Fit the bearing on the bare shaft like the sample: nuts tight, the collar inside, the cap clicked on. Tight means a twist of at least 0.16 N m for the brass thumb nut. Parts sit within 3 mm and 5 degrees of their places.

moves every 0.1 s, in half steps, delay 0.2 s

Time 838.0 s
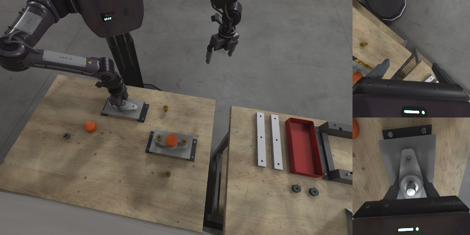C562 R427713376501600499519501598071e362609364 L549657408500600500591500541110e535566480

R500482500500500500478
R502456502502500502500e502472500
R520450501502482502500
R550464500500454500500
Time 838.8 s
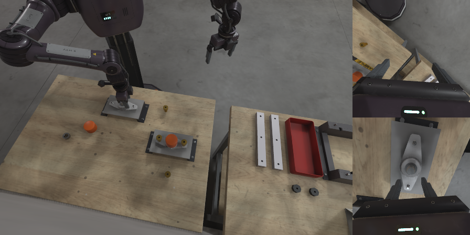C562 R440703376500600500482500598051e377602364 L549657408500600500591500541110e535565480

R580496498500428498500
R576498499500430500500
R576502497500430500500
R578506497500428498500
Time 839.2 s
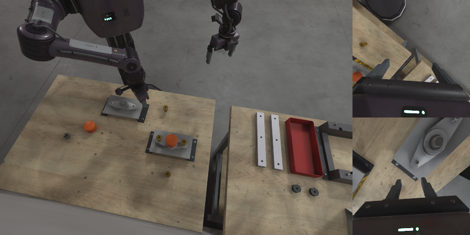C562 R458703375500600500432500574051e395599368 L549657408500600500591500541110e535566480

R578508499500430498500
R572508499498434498500
R558508499498446498500e562500539
R540506498500462498500e545508530
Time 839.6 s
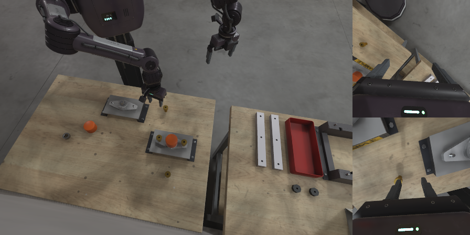C562 R476704375499600500404499528051e412599377 L549657408500600500591500541110e535566480

R522502499500478498500e527516517
R504500500500490500500
hold
hold
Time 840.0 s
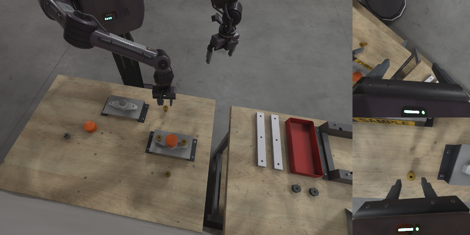C562 R485706374500600500400500502051e418600381 L549657408500600500591500541110e535565480

hold
hold
hold
R496498502
hold
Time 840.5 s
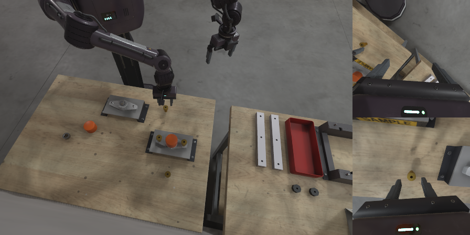C562 R484705374500600500400500502051e418600381 L549657408500600500591500541110e535566480

R496498502
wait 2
R496516502e504524500
R496534504e504544498
R498544504500502498500
R498544500
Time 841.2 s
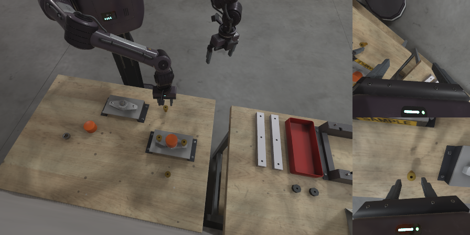C562 R484708375500600500400500502051e418604380 L549657408500600500591500541110e535566480

R496536502e506536506
R498524502e504530506
R496512502e504518504
R496502502e504512502
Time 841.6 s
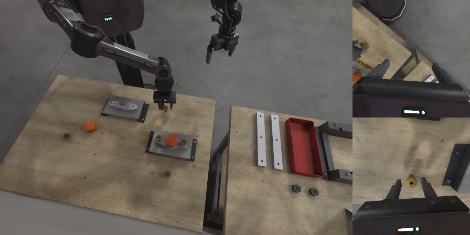C562 R485717375500600500400500503051e419611380 L549657408500600500591500541110e535566480

Re504508502
R496498500500500500460
R498498500500500500460
R498500502500500500460
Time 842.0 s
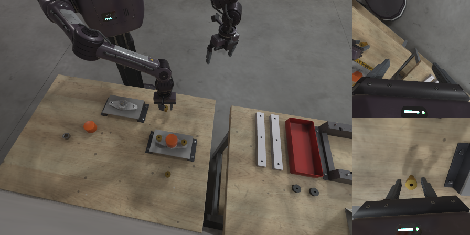C562 R484718375500600500400500503051e418612380 L549657408500600500591500541110e535566480

hold
hold
R496498500500500500460
R496498500500500500472
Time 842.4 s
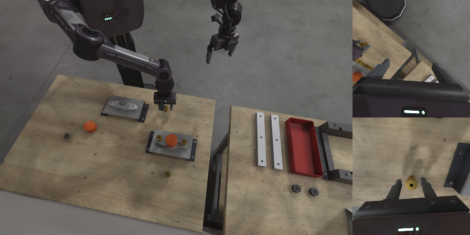C562 R485718375500600500400500503035e419613380 L549657408500600500591500541110e535566480

hold
hold
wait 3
R492472502500494498500
R484450501498486498500
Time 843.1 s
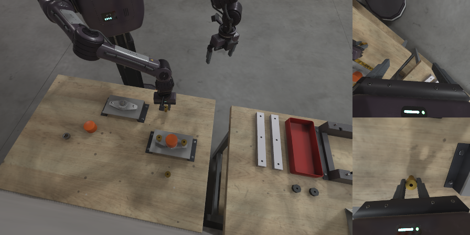C562 R484718375500600500400500503027e419613380 L549657408500600500591500541110e535566480

R466452499498464500500
R448464500500442502500
R440470499500432500500
R436472499500430500500e461448486
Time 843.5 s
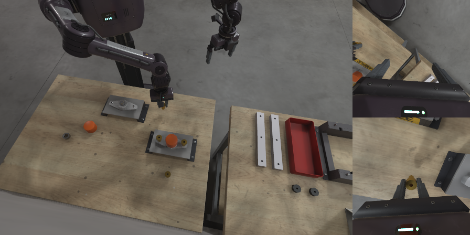C562 R478709374500600499403500476027e412603376 L549657408500600500591500541110e535566480

R436474499500430500500e462448490
R436478501500430502500e460454492
R438480501500430502500e464458496
R440482499502430500500
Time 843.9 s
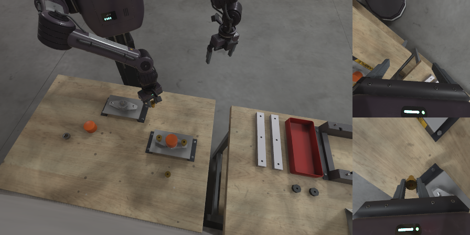C562 R464704374500600499430500428027e401591372 L549657408500600500591500541110e535566480

R438486499502430500500e452478490
R436488499500430500500e447494486
R440488499500434500500e447500486
R448490498500440500500e449508486
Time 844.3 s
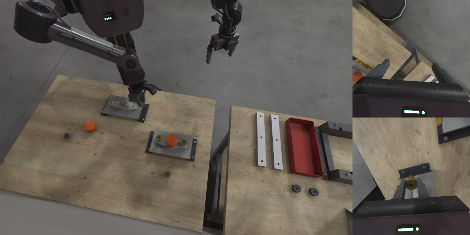C562 R451701373501600500478500403027e390585370 L549657408500600500591500541110e535566480

R460494500500454500500e464506492
R472496501498470500500
R486496501498484500500
hold
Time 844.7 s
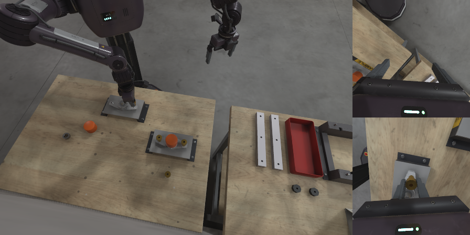C562 R442699373501600499513499401027e381585368 L549657408500600500591500541110e535566480

hold
hold
hold
hold
R496500502502500500500
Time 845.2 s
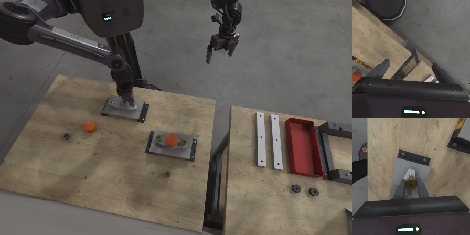C562 R442699373501600499516499401027e381585369 L549657408500600500591500541110e535566480

R496504504
R498508502502500502500
R498510502
R496510502
R496508502
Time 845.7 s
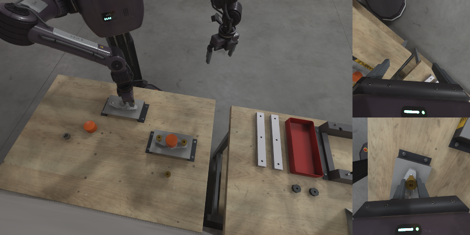C562 R442701373500600501516501401027e382586368 L549657408500600500591500541110e535566480

R496508502
R496508502
R498508500
R498508502
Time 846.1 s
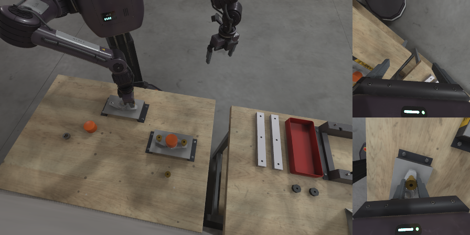C562 R441703373500600501516501401027e382588368 L549657408500600500591500541110e535566480

R498498502
hold
hold
hold
